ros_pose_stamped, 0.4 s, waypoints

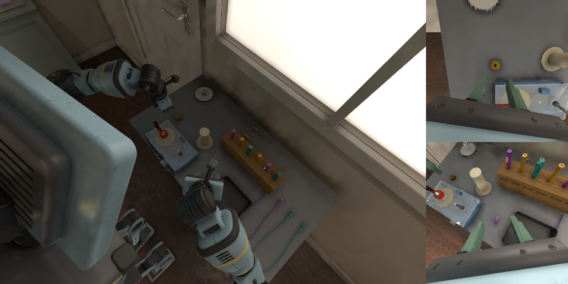R 474 -112 932, 49 33 -81, 57 -82 1, 56. L 585 224 871, 15 -7 -99, -31 -95 2, 41. Base. Camera 345 -248 1574, 33 29 -90, 69 -73 2
right_pose: {position: {x: 0.4745, y: -0.1116, z: 0.9323}, orientation: {x: -0.909, y: -0.283, z: -0.295, w: 0.088}}
right_gripper: {position: 0.0556}
left_pose: {position: {x: 0.5855, y: 0.2236, z: 0.8708}, orientation: {x: 0.984, y: -0.157, z: 0.082, w: 0.023}}
left_gripper: {position: 0.0407}
base: {forward: 0.0000, left: 0.0000, turn_left: 0.000}

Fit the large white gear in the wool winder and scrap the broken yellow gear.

right_pose: {position: {x: 0.4744, y: -0.1115, z: 0.9322}, orientation: {x: -0.909, y: -0.283, z: -0.294, w: 0.088}}
left_pose: {position: {x: 0.4866, y: 0.2327, z: 0.9046}, orientation: {x: 0.927, y: -0.213, z: 0.300, w: 0.069}}
left_gripper: {position: 0.0386}
